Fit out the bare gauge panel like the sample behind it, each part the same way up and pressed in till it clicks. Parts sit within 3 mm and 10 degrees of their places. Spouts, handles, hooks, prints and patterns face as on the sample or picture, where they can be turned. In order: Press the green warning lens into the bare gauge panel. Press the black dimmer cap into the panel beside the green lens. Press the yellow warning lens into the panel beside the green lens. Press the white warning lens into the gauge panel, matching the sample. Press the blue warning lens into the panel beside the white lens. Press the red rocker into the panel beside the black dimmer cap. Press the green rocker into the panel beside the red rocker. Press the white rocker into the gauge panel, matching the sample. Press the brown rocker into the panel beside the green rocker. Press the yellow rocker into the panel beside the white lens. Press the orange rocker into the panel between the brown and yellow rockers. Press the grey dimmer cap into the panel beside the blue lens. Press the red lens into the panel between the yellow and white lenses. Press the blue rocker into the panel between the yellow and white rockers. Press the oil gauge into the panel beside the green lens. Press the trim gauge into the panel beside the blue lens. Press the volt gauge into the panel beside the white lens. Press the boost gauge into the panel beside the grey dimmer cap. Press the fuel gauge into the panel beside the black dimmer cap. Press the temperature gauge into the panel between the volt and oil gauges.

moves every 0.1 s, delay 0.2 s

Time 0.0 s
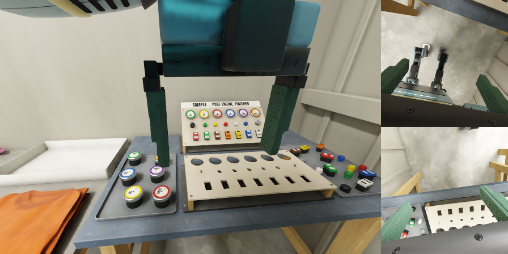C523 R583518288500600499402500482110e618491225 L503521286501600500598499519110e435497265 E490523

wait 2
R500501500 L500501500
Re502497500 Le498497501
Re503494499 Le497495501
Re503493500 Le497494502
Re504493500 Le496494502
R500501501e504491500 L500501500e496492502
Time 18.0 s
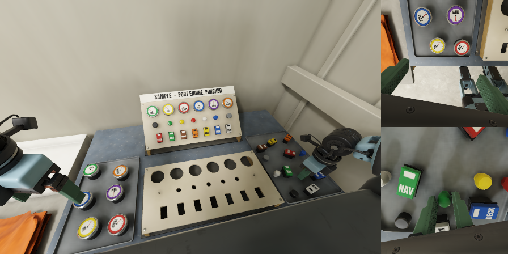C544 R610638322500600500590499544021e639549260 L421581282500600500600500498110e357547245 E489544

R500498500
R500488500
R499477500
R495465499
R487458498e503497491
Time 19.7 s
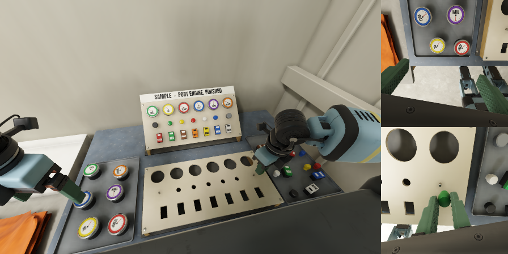C544 R556618317500600500590500544020e626555287 L421581282500600500600500498110e357548245 E489544

R447499485
R448499484
R448500486
R447500488
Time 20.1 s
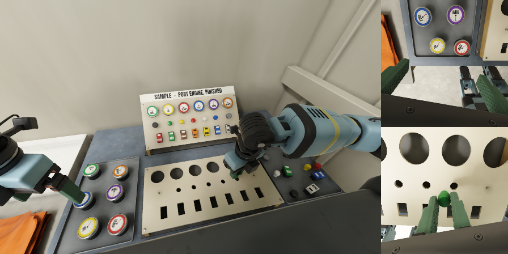C544 R533618312500600500590500544020e609559305 L421581282500600500600500498110e357547245 E489544

R446500490e444505523
R446500491e444503519
R448501492
R452503493
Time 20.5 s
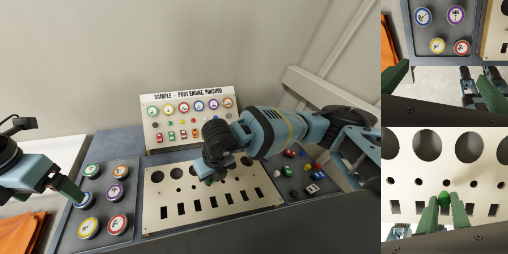C544 R509618307500600500590499544020e585563317 L421581282500600500600500498110e357547245 E489544

R461505494500500501500
R472508495
R485509498
R496508500
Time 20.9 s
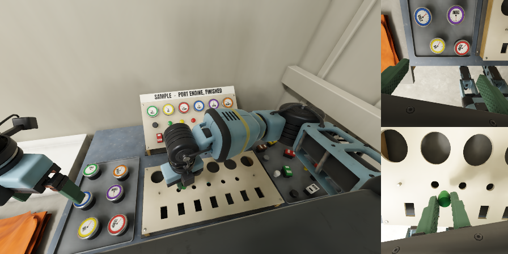C544 R489619304500600500590500544020e563565321 L421581282500600500600500498110e357547245 E489544

hold
hold
R500500500
hold
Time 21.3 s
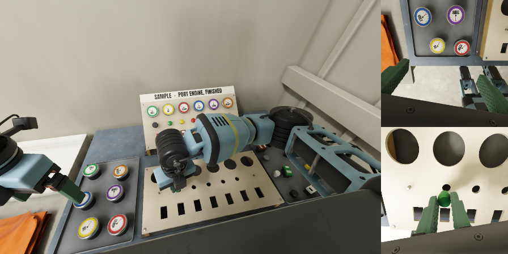C544 R485622303500600500590500544020e560567321 L421581282500600500600500498110e357547245 E489544

R500501501
R501503504
R502505506
R501506504
R500506501
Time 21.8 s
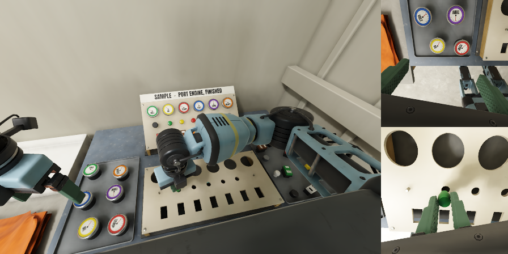C544 R485623304500600500590500544020e560567321 L421581282500600500600500498110e357547245 E489544

R499506500
R500506500
R500509500
R500513500
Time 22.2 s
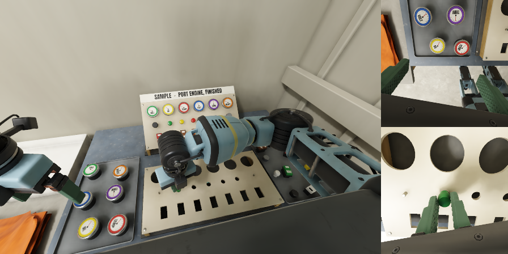C544 R485625305500600500590500544020e561568321 L421581282500600500600500498110e357547245 E489544

R500513500
R500512500
R500513501
hold
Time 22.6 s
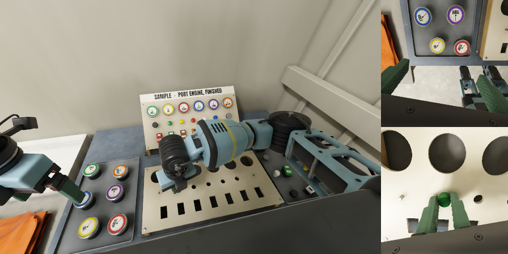C544 R485629305500600500590500544020e560570320 L421581282500600500600500498110e356548245 E489544

hold
hold
R500506500
R500500500
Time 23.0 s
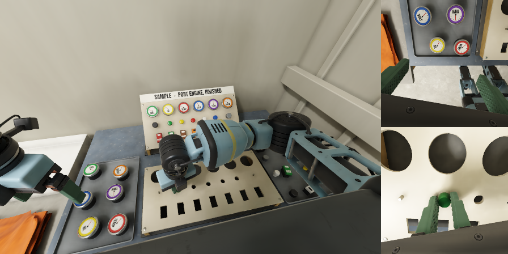C544 R485629306500600500590500544020e560571320 L421581282500600500600500498110e356548245 E489544

R500499500
hold
hold
hold
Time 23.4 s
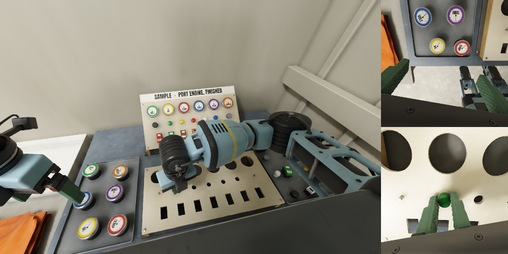C544 R485629305500600500590500544020e561571320 L421581282500600500600500498110e357547245 E489544

R500499500500500500511
hold
hold
hold
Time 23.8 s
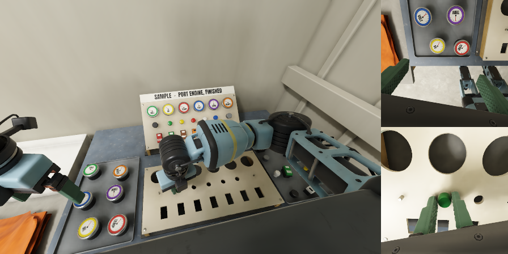C544 R485629305499600500590500544031e561571320 L421581282500600500600500498110e357547245 E489544

R500499500
R501491500
R505483500
R521484500
R537490500500500500507e537490499
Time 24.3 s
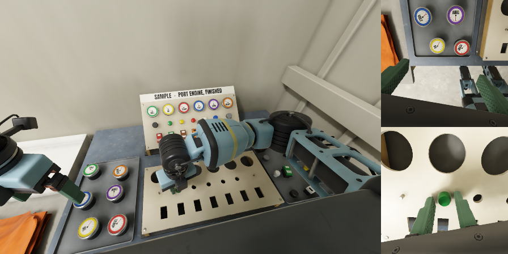C544 R485627305500600500590500544031e561570320 L421581282500600500600500498110e357547245 E489544

R547495500e547491495
R551498500
R551500503
R550501506
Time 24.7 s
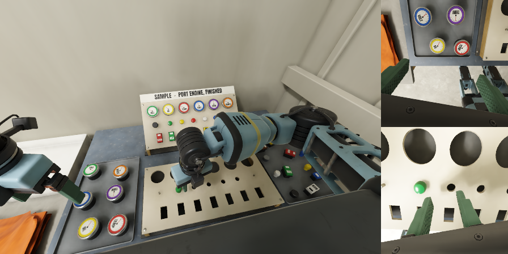C544 R499622305499600501590500544038e575565320 L421581282500600500600500498110e357547245 E489544

R548500513
R546500519
R547500520
R548501517e540487471
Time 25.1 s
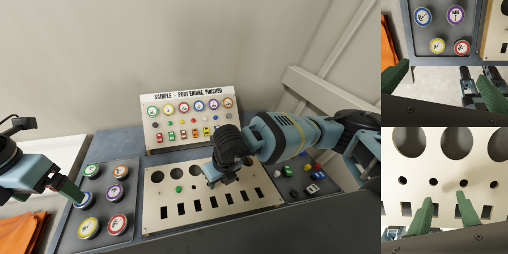C544 R521621308499600501590501544038e599563311 L421581282500600500600500498110e357547245 E489544

R549500513
R550500510500500499500
R551500506
R551500503
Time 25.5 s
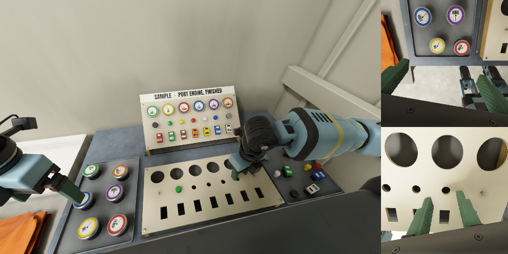C544 R542621315499600500590501544038e617558298 L421581282500600500600500498110e357547245 E489544

R551500499
R550500495
R550500491
R549501488
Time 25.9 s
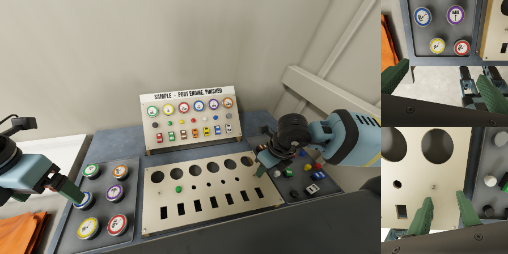C544 R565621317500600500590500544038e631554280 L421581282500600500600500498110e357547245 E489544

R545505483
R539510479
R527516481
R515520486
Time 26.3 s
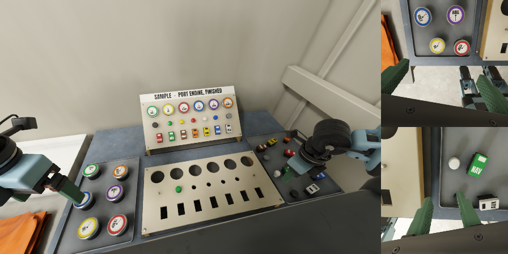C544 R586622311500600500590500544038e639548259 L421581282500600500600500498110e357547245 E489544

R506517493
R501512498
hold
hold
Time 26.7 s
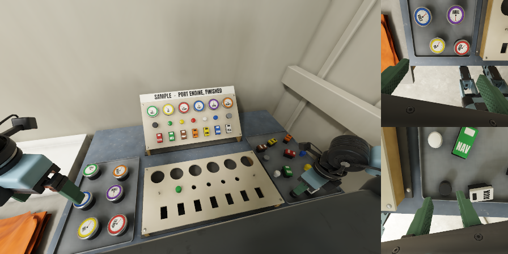C544 R594630305500600500590500544038e641545251 L421581282500600500600500498110e357547245 E489544

R500500500
hold
R500501500
R501505501
R501510502500501500500
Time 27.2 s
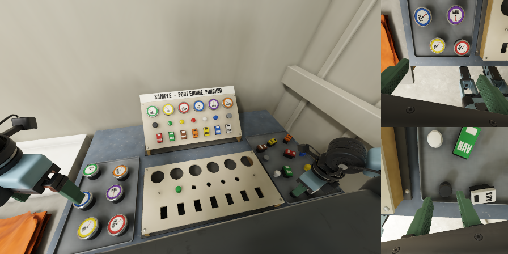C544 R594631305500600500590500544038e641546252 L421581282500600500600500498110e357547245 E489544

R501514502
R501516501
R500513500
R500508499
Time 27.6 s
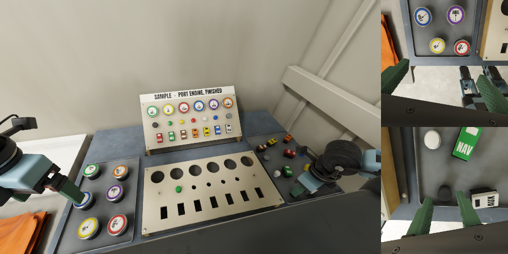C544 R594635306500600500590500543038e640547254 L421581282500600500600500498110e357547245 E489544

R500504500
hold
hold
R500500500500500500472
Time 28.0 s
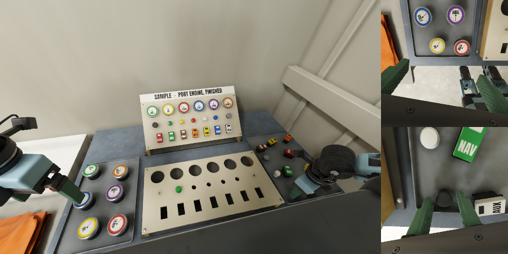C544 R594639306500600500590500543038e640548255 L421581282500600500600500498110e357547245 E489544

hold
hold
hold
R500498500
